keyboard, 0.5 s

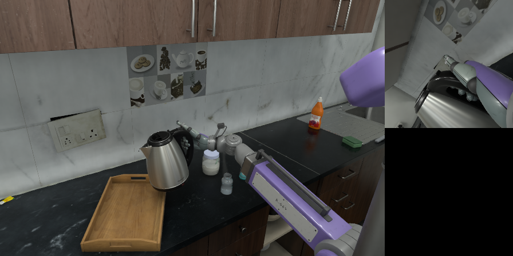R -59 479 958, -88 -1 -47, -47 2 88, 0, tips 65 95 80, 21 42 83, 5 34 73, -11 30 65, -28 38 69. Camera 763, 1 41 91, 100 -2 0

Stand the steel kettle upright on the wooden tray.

> a88 f44 s36 k2 q1 j5 index 1 0 -1 little 0 0 -1
